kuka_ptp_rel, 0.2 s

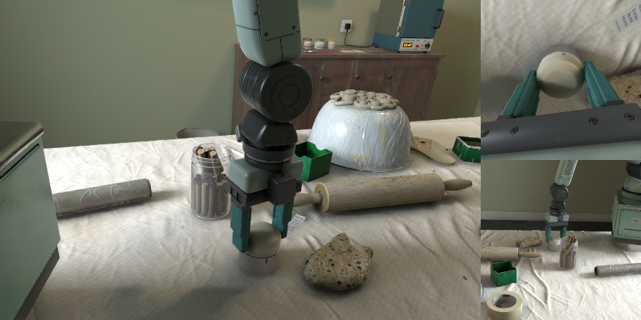R joints -32 50 -4 117 12 13 80, 364 169 54, 0 0 -100, 89 46 0, 61. Camera 281 -269 384, 9 90 -43, 100 -8 6

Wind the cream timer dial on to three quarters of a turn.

PTP_REL {A1 0.28, A2 1.52, A3 0.32, A4 0.10, A5 0.63, A6 -1.57, A7 0.23}
GRIP(51.1)
